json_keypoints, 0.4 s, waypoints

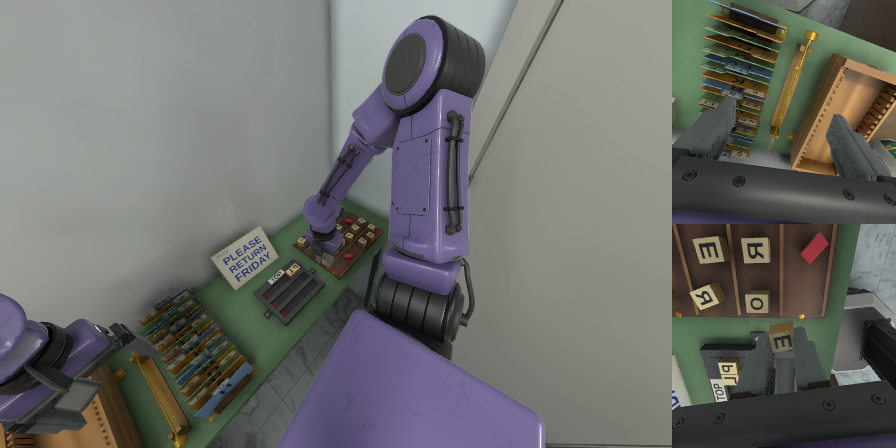R 332 -389 63, 0 -1 -100, -100 -7 0, 23. L 419 59 212, 0 0 -100, 0 100 0, 94. Base. Head -58 46. Camera 92 -68 632, 37 -59 -72, -85 -53 0
{"right": {"points": [331.8, -388.7, 182.7, 353.2, -388.0, 62.7, 310.5, -390.8, 62.7]}, "left": {"points": [419.3, 58.7, 332.2, 419.4, 115.8, 212.2, 419.3, 1.8, 212.1]}, "base": [0.0, 0.0, 0.000], "head": [-1.011, 0.802]}

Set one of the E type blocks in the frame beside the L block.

{"right": {"points": [391.5, -319.7, 183.6, 408.3, -321.1, 63.7, 375.6, -319.2, 63.6]}, "left": {"points": [419.4, 59.8, 332.3, 419.5, 116.9, 212.3, 419.4, 2.9, 212.2]}, "base": [0.1, 0.0, 0.000]}
